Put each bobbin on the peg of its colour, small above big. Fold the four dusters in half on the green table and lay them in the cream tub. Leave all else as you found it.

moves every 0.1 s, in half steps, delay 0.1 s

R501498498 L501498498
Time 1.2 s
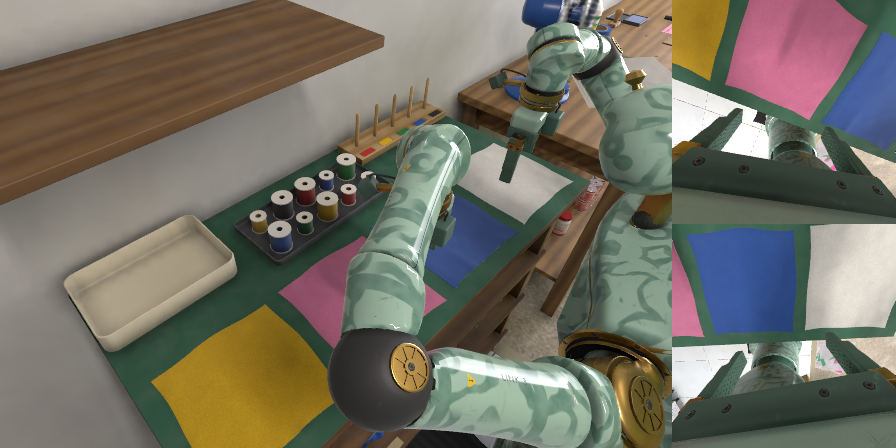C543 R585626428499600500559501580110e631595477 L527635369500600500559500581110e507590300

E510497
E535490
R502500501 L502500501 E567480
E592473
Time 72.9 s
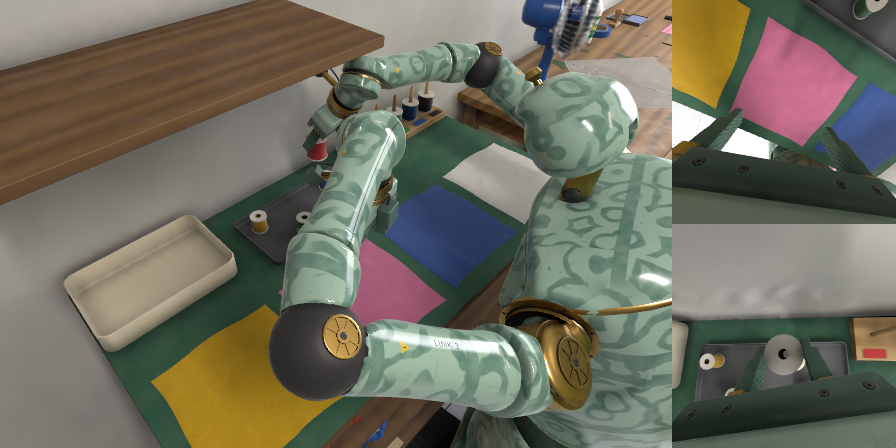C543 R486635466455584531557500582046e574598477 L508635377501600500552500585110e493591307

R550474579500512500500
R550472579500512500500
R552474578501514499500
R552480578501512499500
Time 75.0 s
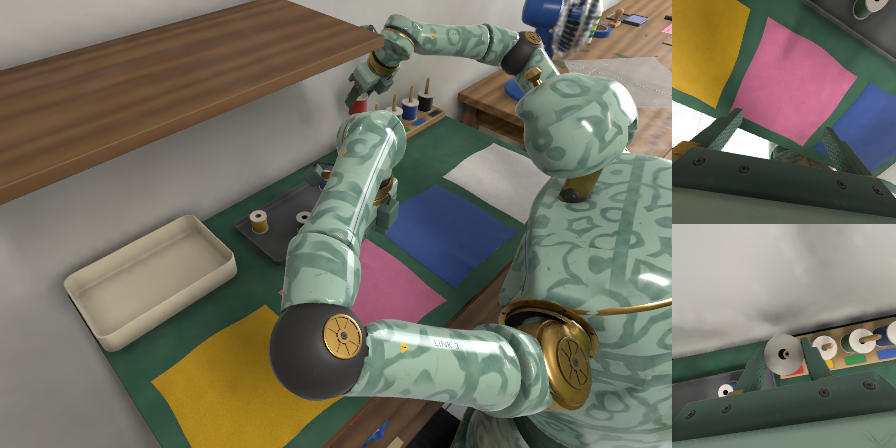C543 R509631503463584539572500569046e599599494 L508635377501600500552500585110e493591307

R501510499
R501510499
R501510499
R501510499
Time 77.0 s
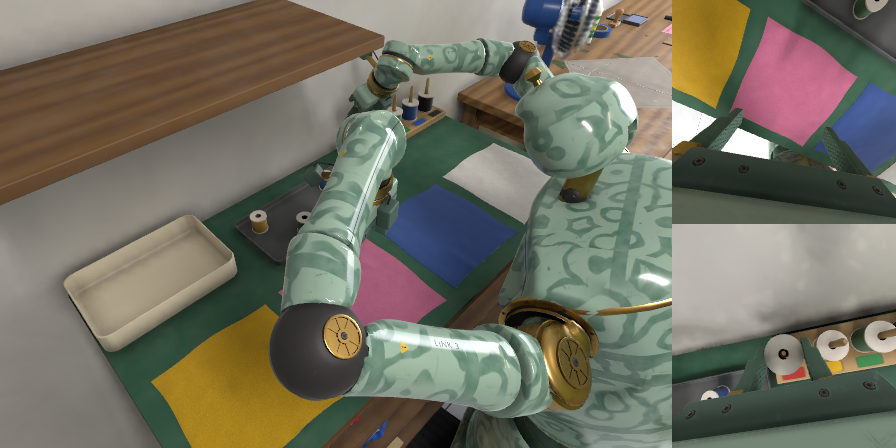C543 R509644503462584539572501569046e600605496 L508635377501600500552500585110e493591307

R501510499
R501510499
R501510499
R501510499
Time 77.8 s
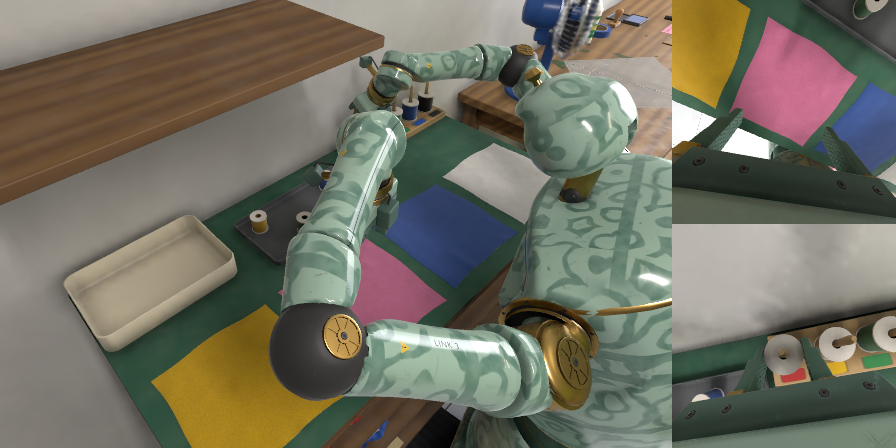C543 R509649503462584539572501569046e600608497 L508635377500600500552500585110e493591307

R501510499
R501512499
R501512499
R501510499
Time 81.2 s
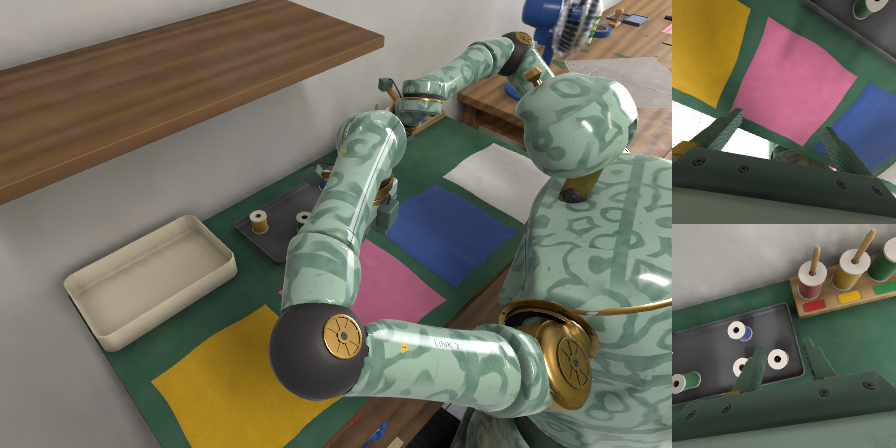C543 R518645466463584541574500567051e593598491 L508635377500600500552500585110e493591307

R496558476
R492560500
R490552510
R491542511
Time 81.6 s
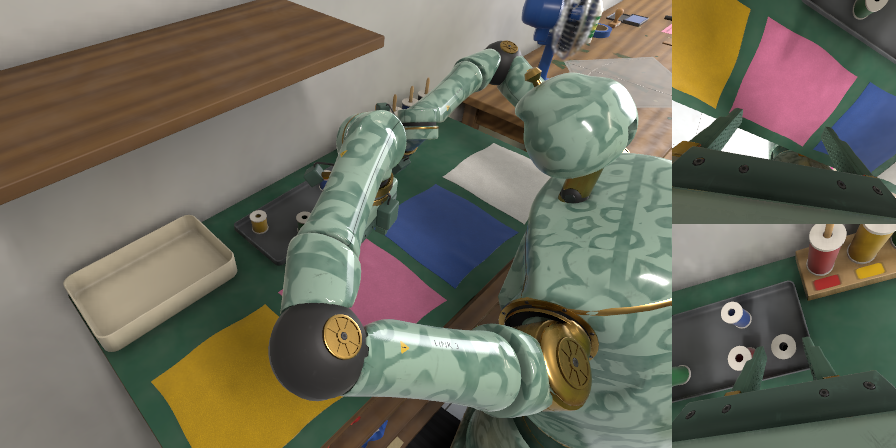C543 R516657462464584541575500567051e587602489 L508635377500600500552500585110e493591307

R493526510
R496514507
R500506503
hold
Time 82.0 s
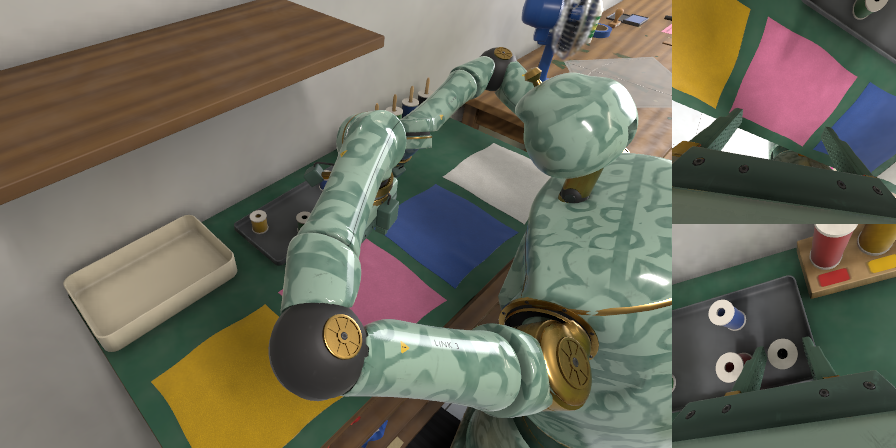C543 R515662464464584540575500567051e586606490 L508635377500600500552500585110e493591307

R500498500
hold
R500498500501500501496
R499498499
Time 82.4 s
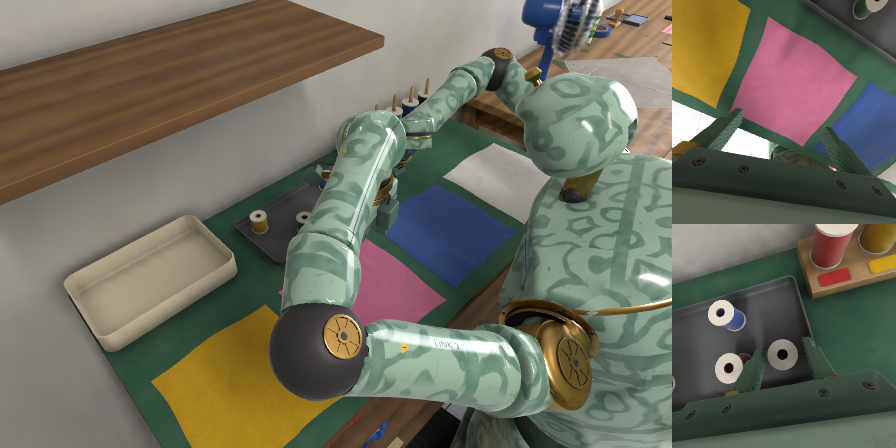C543 R515662464464584540575500567051e586607490 L508635377501600500552500585110e493591307

R497498497500500500496
R499498499500500500496
R500498500500500500496
R501498499500500500496
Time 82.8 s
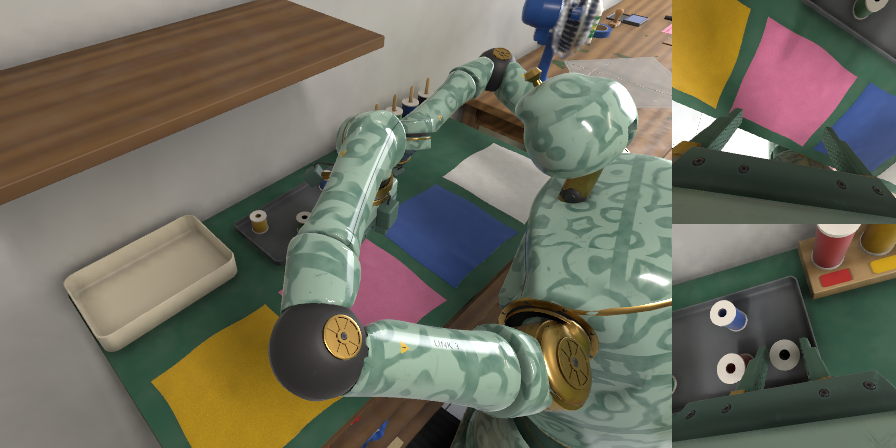C543 R514662463464584541575500567041e585607490 L508635377501600500552500585110e493591307

R501498499500500500496
R501498499500500500496
R501498501500500500496
R500498500500500500496
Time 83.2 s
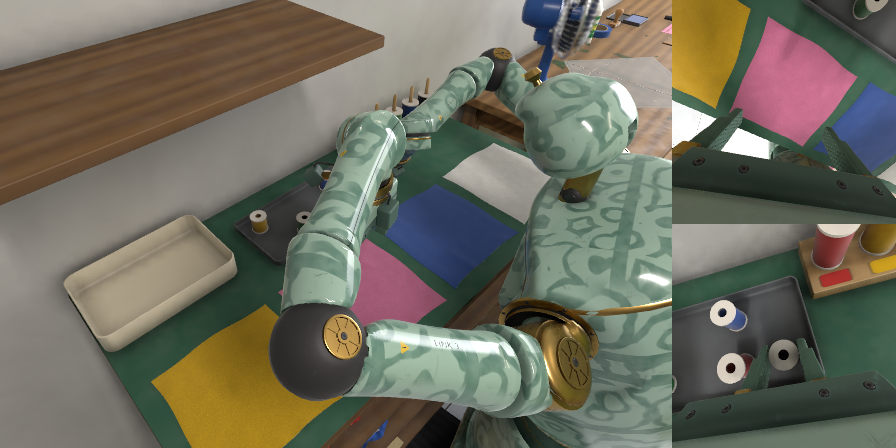C543 R514662463464584541575500567036e585606490 L508635377500600500552500585110e493591307

hold
R501498499
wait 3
R501490499
R501478499
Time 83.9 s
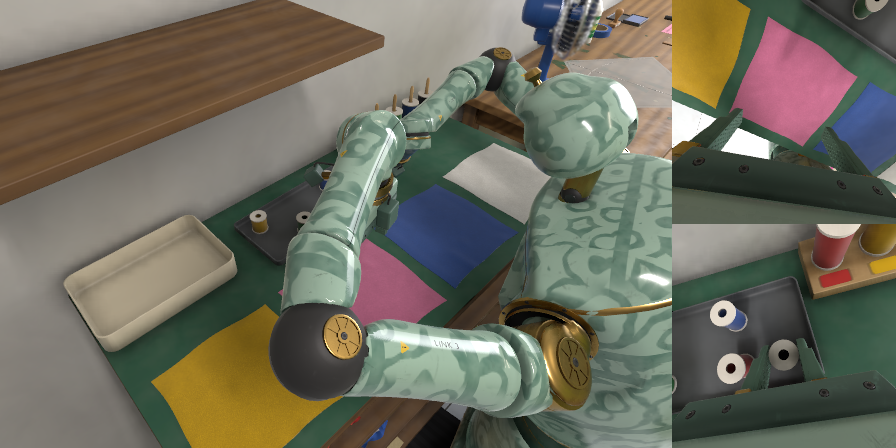C543 R514662463464584541575500567035e585606490 L508635377500600500552500585110e493591307

R500458500
R501442501
R505426509
R511420517e527466499
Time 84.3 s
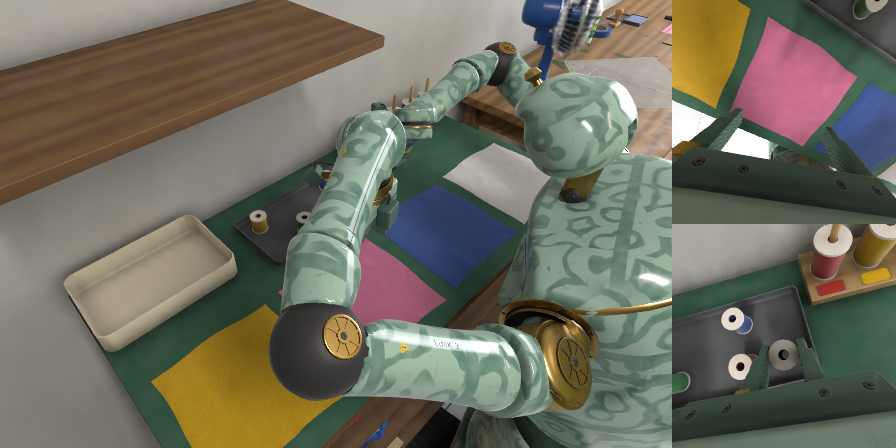C543 R514655464464584541574500567035e587602489 L508635377501600500552500585110e493591307

R522428537500504500500e538476508
R530442555500506500500
R535452566500508500500
R539456570500508500500
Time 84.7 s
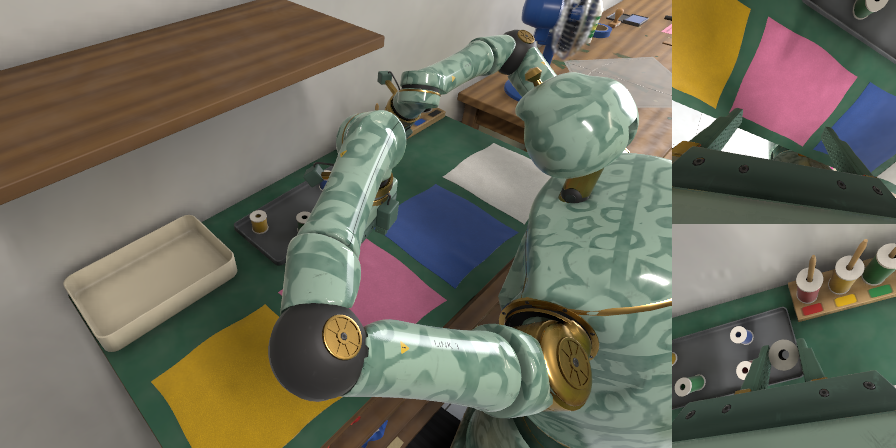C543 R518640471464584541576500565035e595597491 L508635377501600500552500585110e493591307

R540460572501508499500
R539466573503506500500
R540472575501506501500
R542480576500508500500
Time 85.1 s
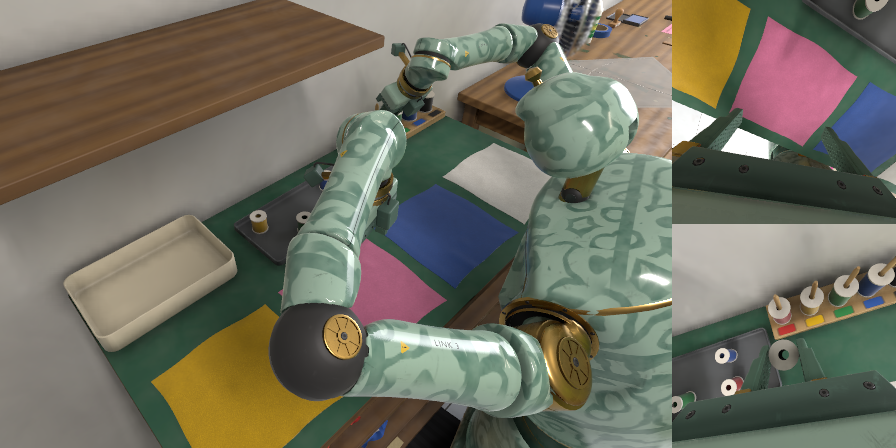C543 R526632485466584543579500562035e608595494 L508635377501600500552500585110e493591307

R543488578500510500500
R543494578501508499500
R542498579501508499500
R542498579500508500500
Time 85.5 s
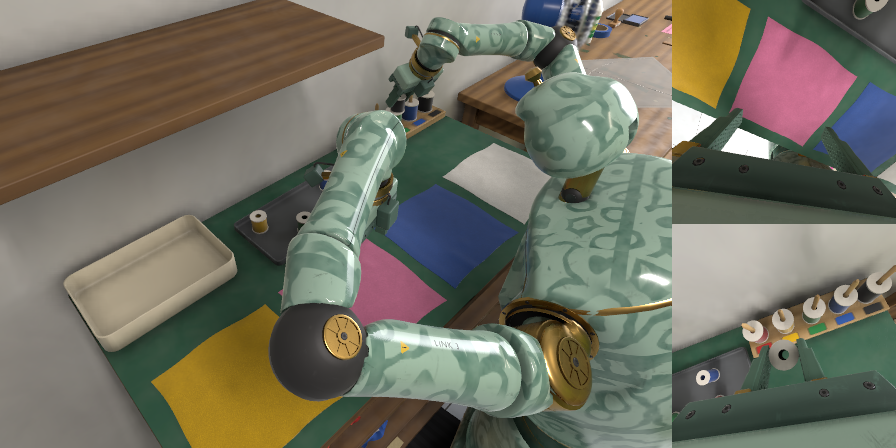C543 R535630502469584544582500557035e619598497 L508635377501600500552500585110e493591307

R543500578501508501500
R543500578501508501500
R543500578501508499500
R543500578501508499500
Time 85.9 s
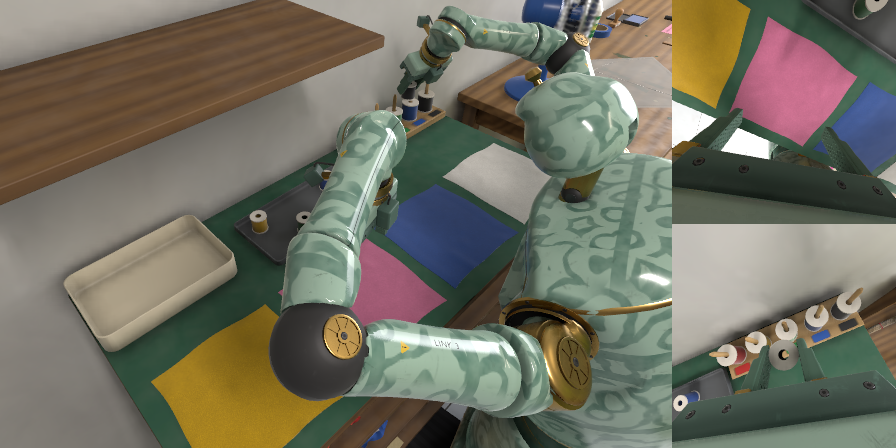C543 R543630518471584546585501553035e628602499 L508635377501600500552500585110e493591307

R543500578500508500500
R544500579501508501500
R543500578501508501500
R542500576501508499500
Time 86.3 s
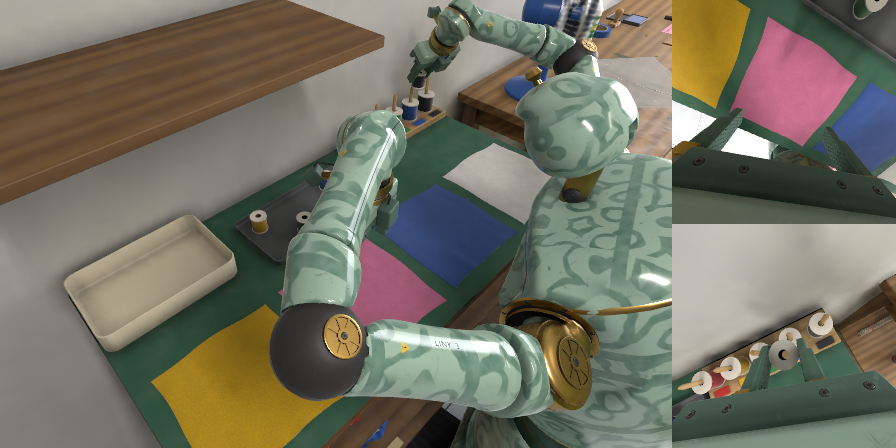C543 R552631535474584547588500548035e634606500 L508635377500600500552500585110e493591307

R539500570501508499500
R534500559501508501500
R524498543
R516498526500502500500
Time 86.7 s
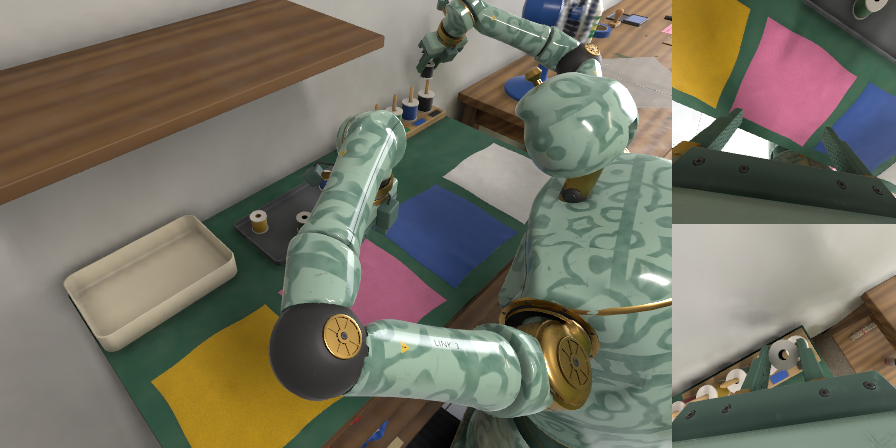C543 R560631549476584549590500543035e637608500 L508635377500600500552500585110e493591307

R507498510
hold
hold
R501498499
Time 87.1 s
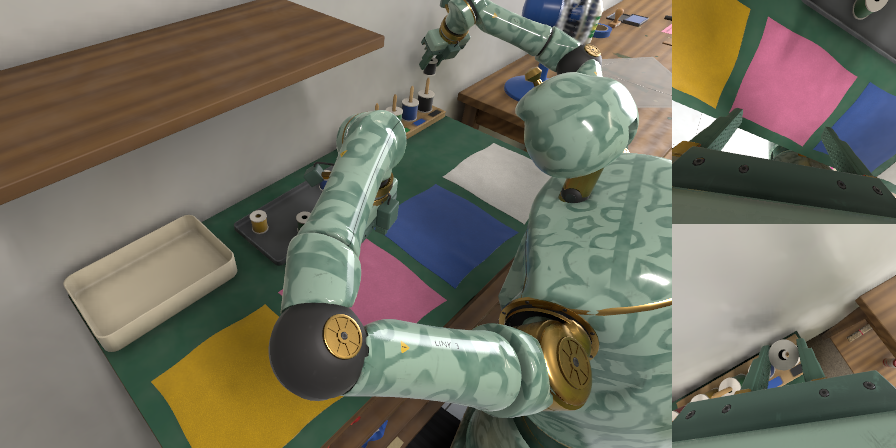C543 R562631553477584549591500542035e637609500 L508635377500600500552500585110e493591307

hold
R501502499
R501506499
R501510499
R501510499
R500510497
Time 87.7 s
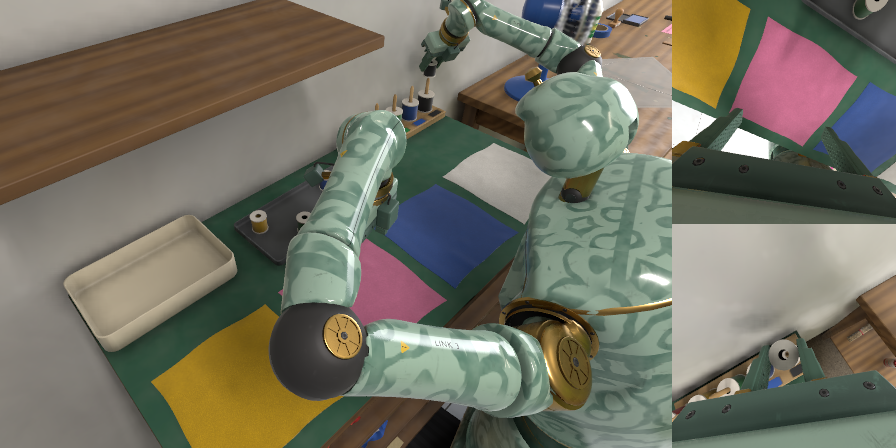C543 R562633553477584549591500542035e638609500 L508635377500600500552500585110e493591307

R500510497
R501510499
R501510499
R501510499
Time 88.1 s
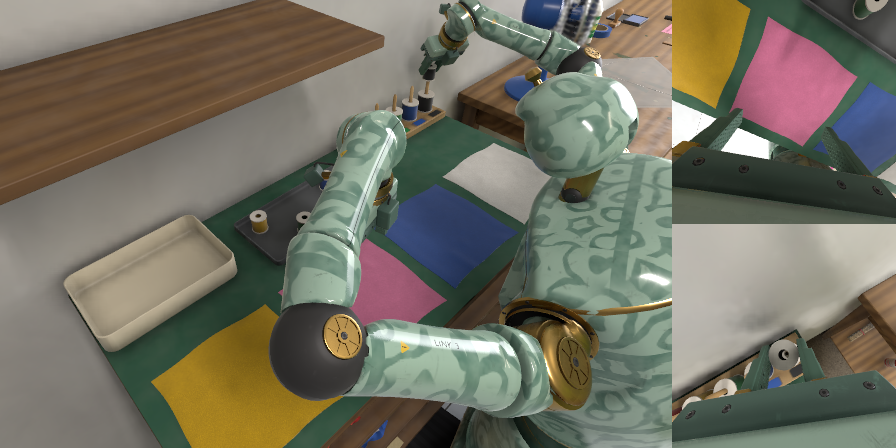C543 R562635553477584549591500542035e638611500 L508635377500600500552500585110e493591307

R500510500
R500512500
R501512499
R501510499
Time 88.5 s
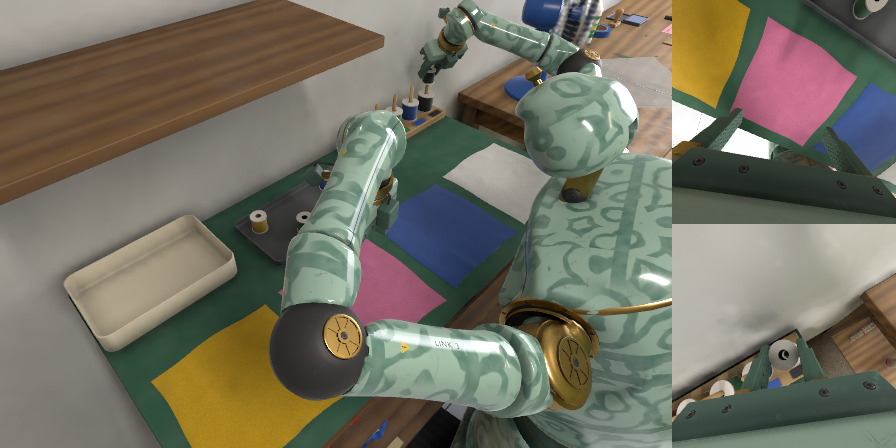C543 R562638553477584549591500542035e639612500 L508635377500600500552500585110e493591307

R501508499
R501510499
R501512499
R501510499
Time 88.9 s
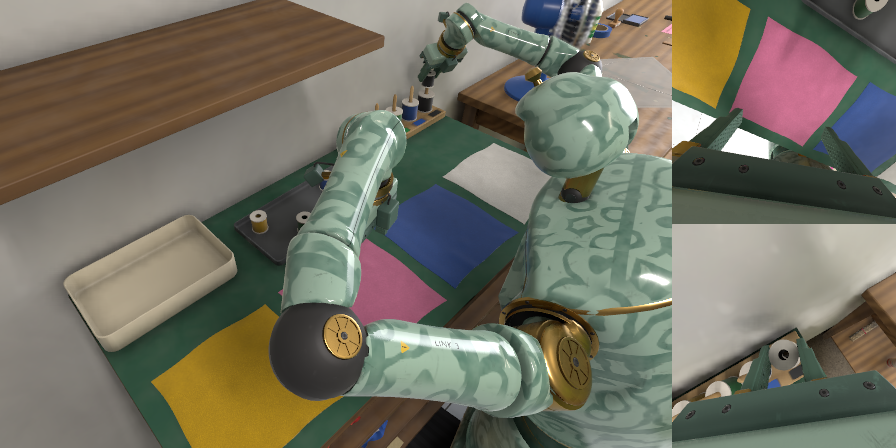C543 R562640553477584549591500542035e639613500 L508635377500600500552500585110e493591307

R501510499
R501510499
R501510499
R501510499
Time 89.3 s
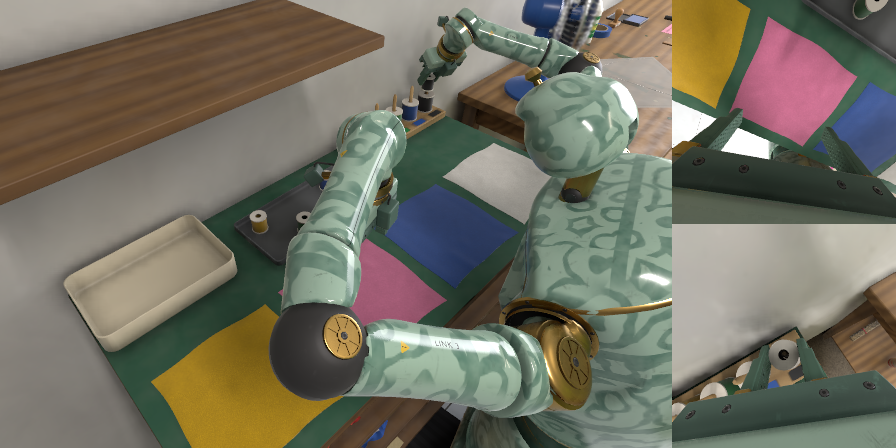C543 R562643553477584549591500542035e640614500 L508635377500600500552500585110e493591307

R501510499
R501510499
R501510499
R501508499
